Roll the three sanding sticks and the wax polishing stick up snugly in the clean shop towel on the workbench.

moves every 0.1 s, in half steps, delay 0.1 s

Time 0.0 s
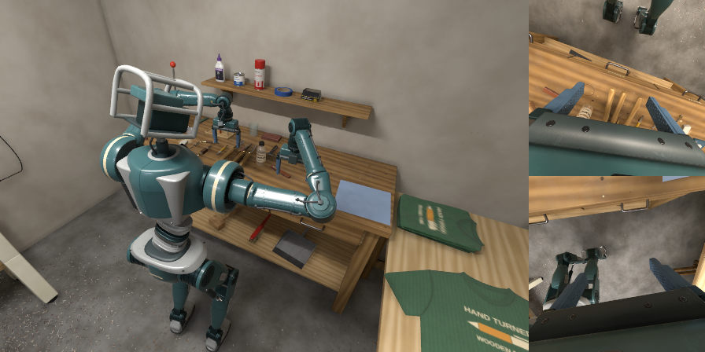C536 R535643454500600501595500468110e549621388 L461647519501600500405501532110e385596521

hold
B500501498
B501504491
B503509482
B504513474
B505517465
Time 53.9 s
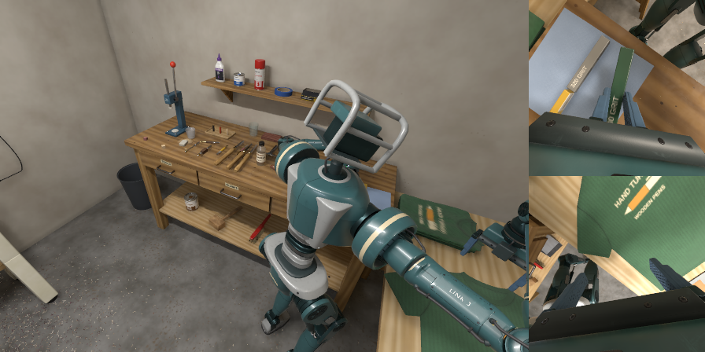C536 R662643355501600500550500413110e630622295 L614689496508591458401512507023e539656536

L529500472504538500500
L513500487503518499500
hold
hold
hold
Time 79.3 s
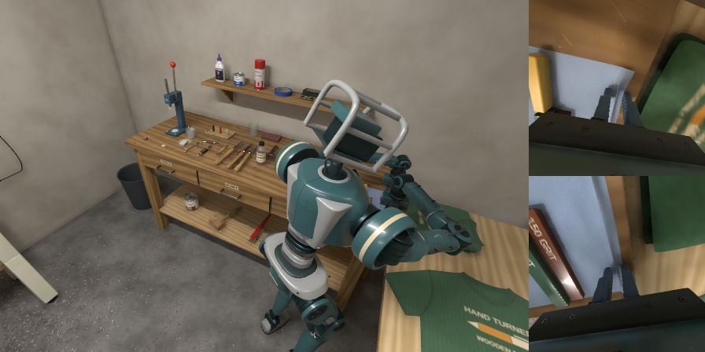C536 R656705464500600501593500462016e664652389 L672706502500600500593500463016e597645509

R495506502500500500495 L494506504499500502493
R495506502 L494506504
R492506503499500502495 L492506503500500500495
L491506505
R492506503
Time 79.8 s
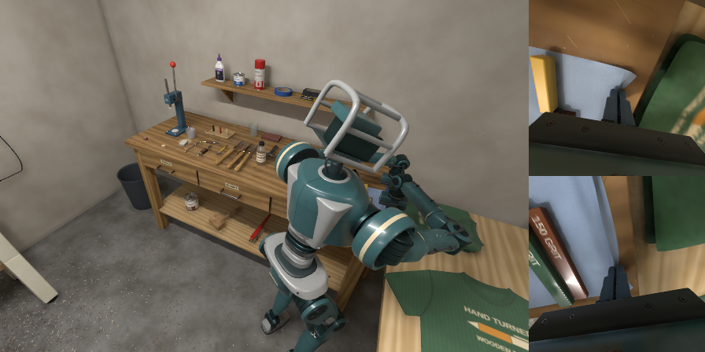C536 R654705464500600501592500462002e664652389 L670706502500600500593500462002e596646510

R496504500498500499500 L496504503
R496494500 L496494503498500499500
R495484502497500496500e503484504 L495482502
R496474503498500495500 L496474503497500496500
R497472501 L497474501498500495500
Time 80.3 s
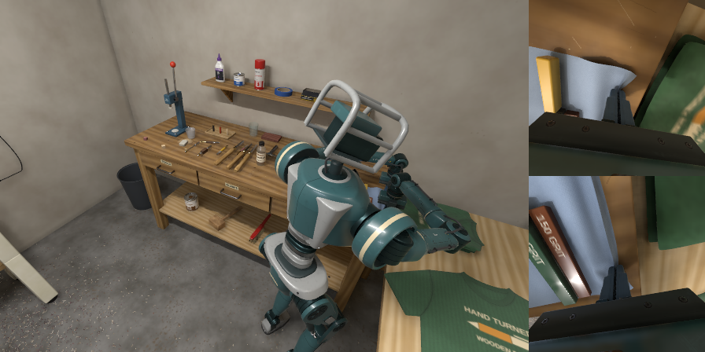C536 R653703465501600500592499462002e664651390 L669704503501600499593499462002e594645512

R497484501 L497484501
R500496500498500499500
R500500500
hold
hold
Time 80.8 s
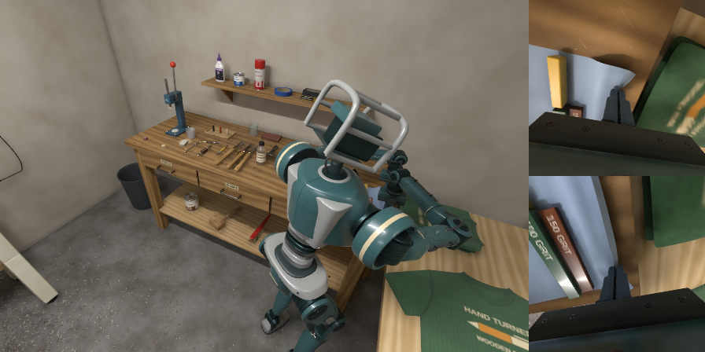C536 R653699465503600498592496462002e664649392 L669700503503600499593496462002e593644515

R486482506500500496500 L486480506498500495500
R471462513497500492500 L470460512497500492500
R461456516496500489500 L458456517495500491500
R460464518495500491500 L455464518495500491500
R457472519495500491500e485474539 L452474521495500491500
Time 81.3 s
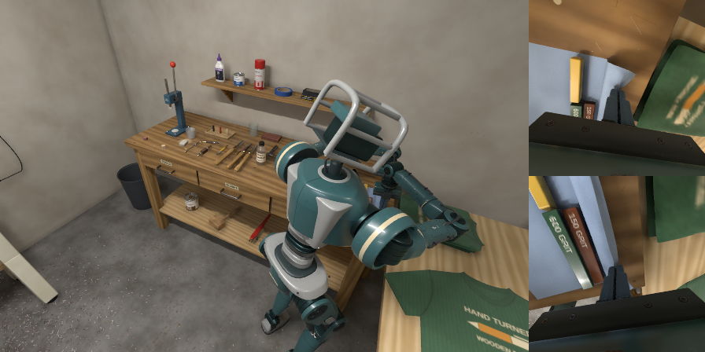C536 R646692467509600497592490462002e663645396 L662693506509599497592490463002e586642522

R452480521496500494500e485464539 L449486522496500494500
R449494522496500494500e480472539 L447498521496500494500
R449504522497500492500e474490543 L450508520496500494500
R454514520497500492500e473500540 L454518520495500493500
R461520516497500492500 L461524516495500493500
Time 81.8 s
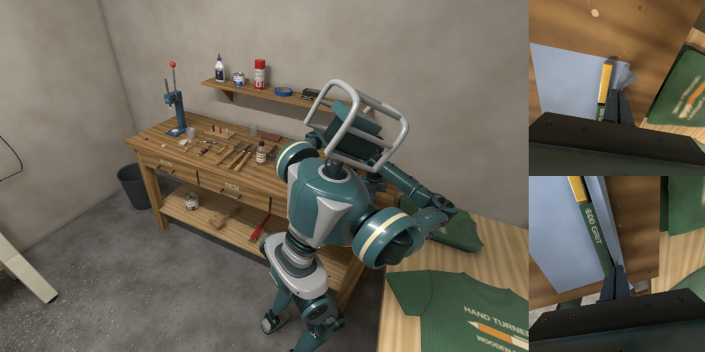C536 R633690473516598494591483462002e657639407 L649691511517598494591482463002e569643532

R469526514497500492500 L471528513497500492500
R474528512497500492500 L478530509497500492500
R482528509496500494500 L486530506496500494500
R488520505496498494514 L491522505498500495514
R489498504499500497508 L492498503499500497508
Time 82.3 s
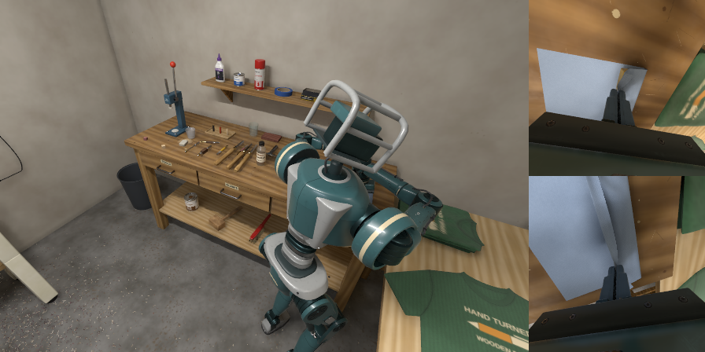C536 R626697476523597490590475463002e651641415 L642699514523597491590475464002e557647536

R487474505500500500523e496476509 L487474505500500500521
R475468510502500505500e496472509 L474468512502500505500
R461478516505500512500 L461476516505500512500
R443490525509500518500 L444486523508500520500
R432498529509500522500 L433494527508500524500
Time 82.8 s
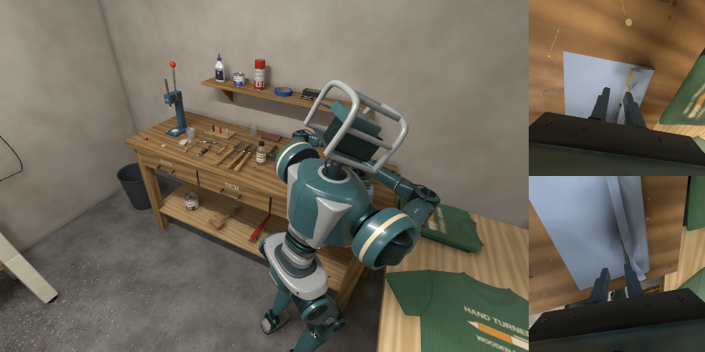C536 R619692479518598493591480463026e649638418 L635693517519598493591480463025e553645537

R426500532510500525500 L426498532510500525500
R429500530511500523500 L429498530511500523500
R458500517506500514500 L455498518505500516500
R486500506504500506500
hold
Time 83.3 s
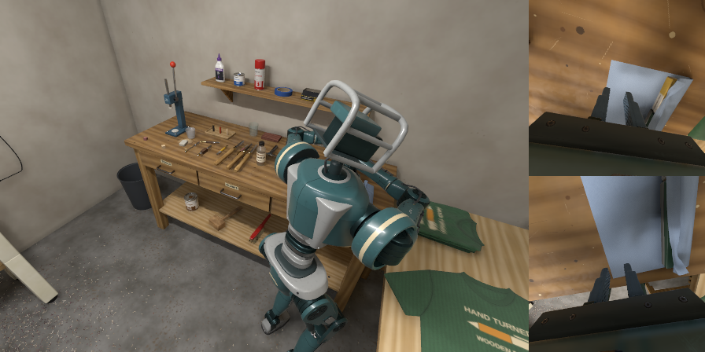C536 R603691485501600500592499462026e643643422 L619692523500600500593499463025e546641539

hold
hold
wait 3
R496526498 L497526501
R494552499500498500500 L495550502
R496556500 L494556504500498500500
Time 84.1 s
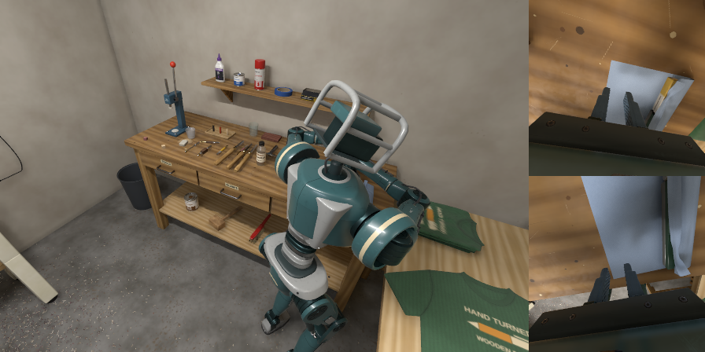C536 R603693485500600500592500462026e644644421 L619694523500600500593500463025e546642539

R496544498 L496544503
R498534499 L497534501
R500526500 L500526500
R502514501 L500516500
L500508500
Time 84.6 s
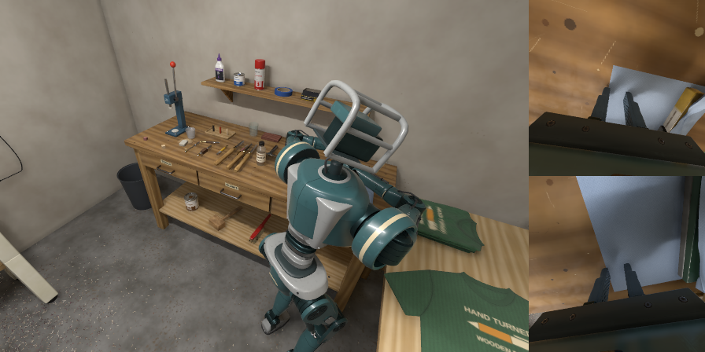C536 R602705485500600500593500463026e642650421 L618705524500600500593500463025e545646538

hold
hold
R504506497498500499490 L503508499500500500490
R506506496498500499490 L505508498500500500490
R510506498498500499490 L508506497500500500490
R511506496500500500492 L508506497499500502492
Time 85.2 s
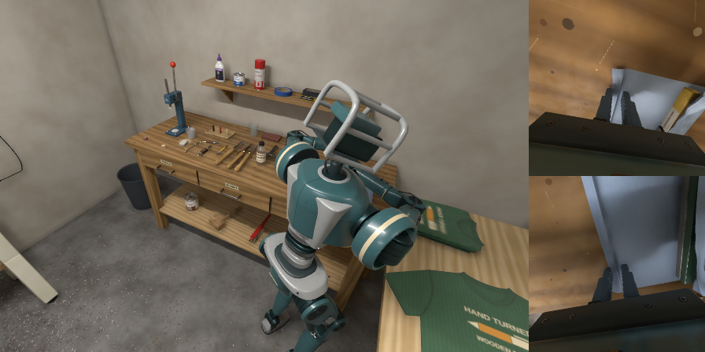C536 R603705485500600501593500463016e643650421 L619705523501600500593500463016e546646538

R511506496500500500494 L508506497499500502495
R511506496 L506506496
R509506495498500499495 L506506496
R509506495 L508504497
R508504497
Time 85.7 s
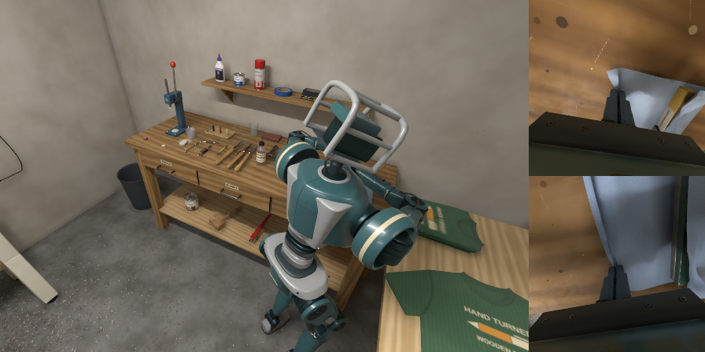C536 R604705484500600501593500463002e644650419 L621705523500600500593500463002e548646538

hold
R505494498 L500494500
R505482498 L503482499
R504474497e506480501 L504474500
R503474499 L503474499
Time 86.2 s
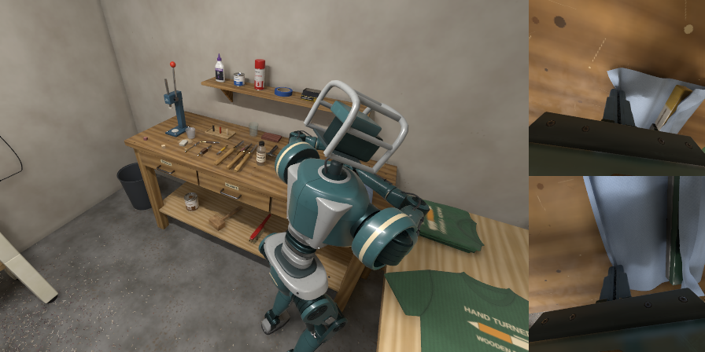C536 R606703484500600500593500463002e645649419 L622704522500600500593500463002e549646538

R501484498 L501484498
R500494500
hold
hold
hold
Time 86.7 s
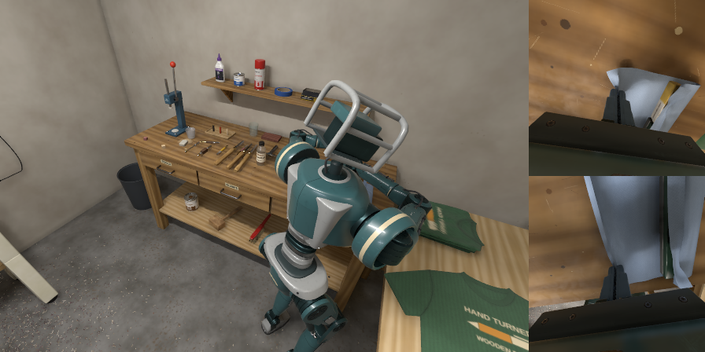C536 R606699483500600500593500463002e645647419 L622700522500600500593500463002e549645538

hold
R517474493502500505500 L516472495503500504500
R534446486504500511500 L533446487505500509500
R546440480505500513500 L547438481505500512500
R551448478504500511500 L551446478505500512500
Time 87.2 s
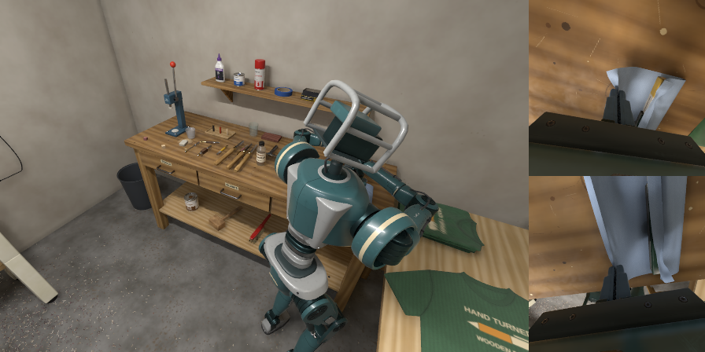C536 R611692481495600502593505463002e649645416 L627693520496600502593505463002e554643537

R556458477504500511500 L556458477504500511500
R562470475504500511500 L562470475504500511500e584470466
R565486472504500511500 L567486473505500512500e583466459
R568500471505500512500 L569498474505500512500e586476449
R563516473505500513500 L563516476505500512500e579494443
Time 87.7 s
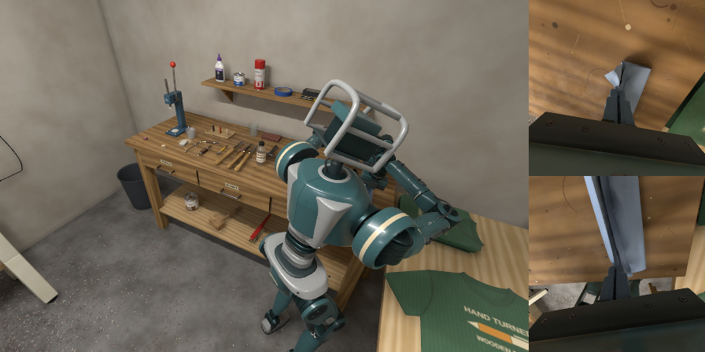C536 R627684475486599506592516464002e659643403 L643685514485599505592516464002e576636529

R556528477505500513500 L556528477507500512500e572500440
R545536482505500513500 L545536482507500512500e562506442
R534542486505500513500 L536540486505500512500
R522546491505502512500 L524544492505500509500
R511546496505502509500 L513548497505500507500
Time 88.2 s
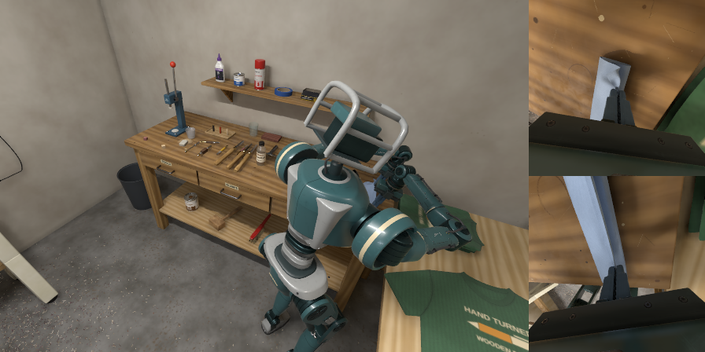C536 R640693470473596511589529464002e664650391 L656693509473596510589529465002e595636513

R503542499503500508500 L502544501504500506500
R498536499502500505500 L499534502502502505500
R497520501 L499520502
L500506500502500501500
hold
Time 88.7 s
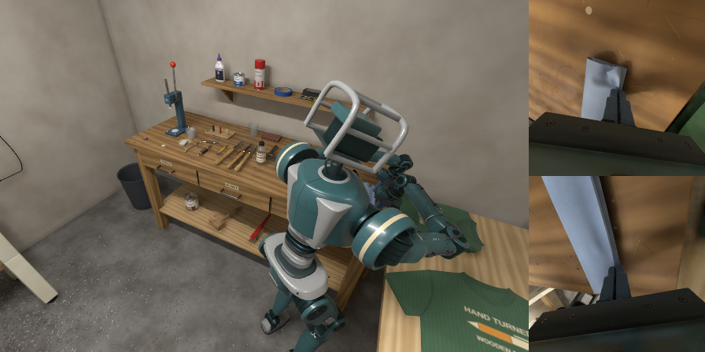C536 R640701470469594513587534465002e663656388 L656702508468594512587534465002e600641507

hold
R504502497500500500515 L503500499500500500506
R506502496500500500506 L507502499
R512506495 L513506495
R517510493 L517510493
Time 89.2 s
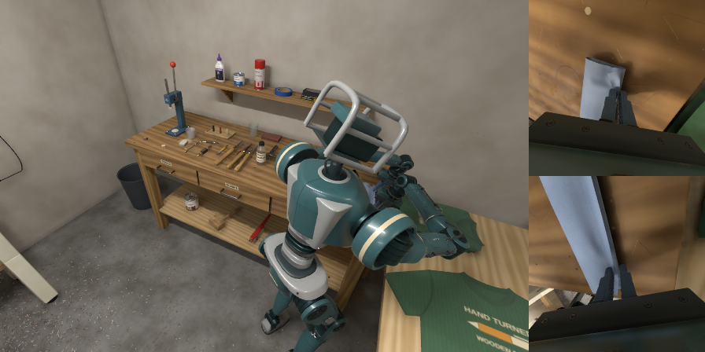C536 R641701469469594513587534465008e663656387 L657702508468594512587534466006e600641506

R522506491 L523508489501500498500
R525498490 L523500489499500497500
R522484491496500494500e507478495 L522486491497500492500
R518470491495500487540 L520472492495500487500
R507452490494498481540 L512454495493500483500
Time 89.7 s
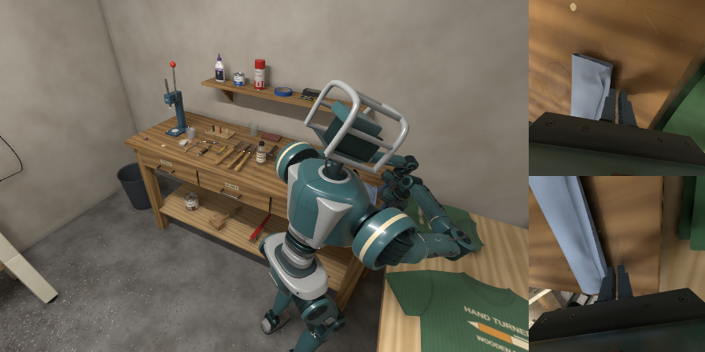C536 R647700467472595512588531464006e664655385 L663701506472595511589530465006e604640499

R498438486490500479540 L502440496492500480540
R488426483489500477535 L492426498491500478540
R478418480489500477500 L485416499490500475540
R475416479489500477500e505436518 L483414498489500477500
R477420480491500478500e505418513 L483420498490500479500
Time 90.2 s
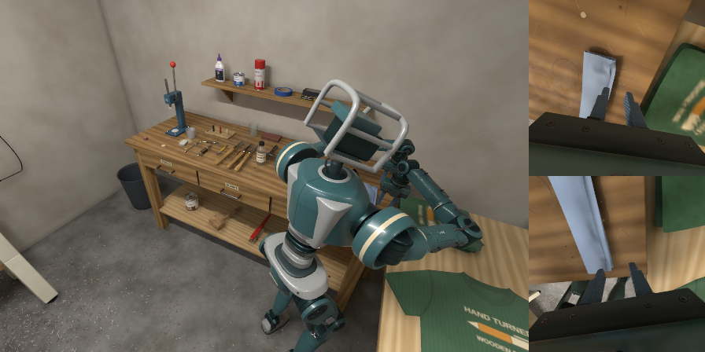C536 R644679462494600503592506463050e667639389 L662680505494600503593506464036e592632517

R486452488495500487500e501438512 L489452499493500488500
hold
L503500499
R503500499
hold
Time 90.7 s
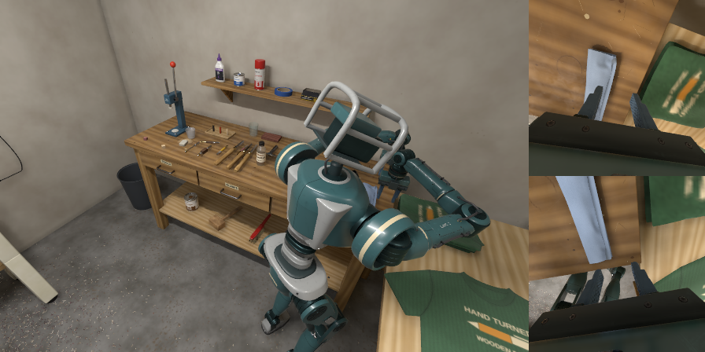C536 R642673460500600501593500462050e667631390 L661674505500600500593500464049e588630521

hold
hold
hold
hold
hold
